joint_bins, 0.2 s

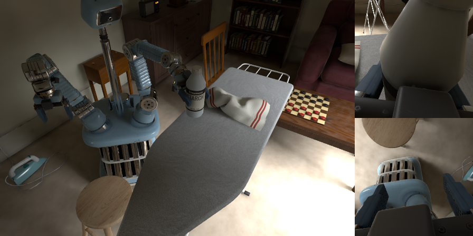R joints -22 9 1 72 -19 107 19, 424 -202 908, 0 0 -100, 0 -100 0, 94. L joints 83 -32 53 95 30 26 -24, 541 378 1004, 88 32 -35, 34 -94 0, 80. Torso joints 244. Camera 1224 158 1521, -74 15 -65, 20 98 0

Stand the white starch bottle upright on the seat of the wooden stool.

128 128 128 128 128 128 128 255 116 124 132 130 129 131 131 190 128
